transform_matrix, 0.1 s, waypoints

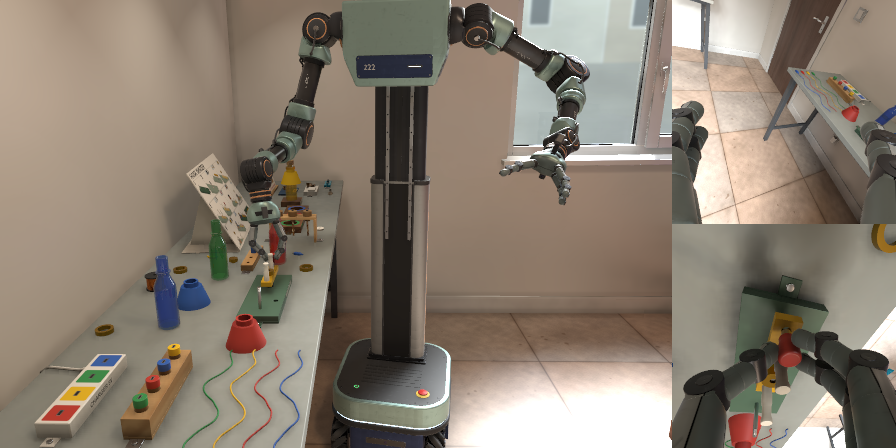R 487 -291 85, 21 19 -96, -48 88 7, 10, tips 0 -12 146, 12 14 146, -12 16 147. L 468 383 300, 88 -37 -29, -28 -91 32, 126, tips 0 75 145, 12 -74 147, -12 -74 147. Base. Camera 1788 203 577, -93 -22 -28, -22 97 -2
right matrix: -0.853 -0.479 0.206 0.487 -0.447 0.875 0.185 -0.291 -0.269 0.066 -0.961 0.085; gripper: 0.010; thumb: 0.000 -0.012 0.146; index: 0.012 0.014 0.146; middle: -0.012 0.016 0.147
left matrix: 0.384 -0.279 0.880 0.468 0.196 -0.907 -0.373 0.383 0.902 0.316 -0.293 0.300; gripper: 0.126; thumb: 0.000 0.075 0.145; index: 0.012 -0.074 0.147; middle: -0.012 -0.074 0.147
base: 0.000 0.000 0.000

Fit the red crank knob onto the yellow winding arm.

right matrix: -0.851 -0.480 0.213 0.486 -0.448 0.875 0.182 -0.290 -0.274 0.060 -0.960 0.083; gripper: 0.000; thumb: 0.000 -0.001 0.141; index: 0.012 0.007 0.144; middle: -0.012 0.006 0.144
left matrix: 0.384 -0.279 0.880 0.468 0.196 -0.907 -0.373 0.382 0.902 0.316 -0.293 0.300
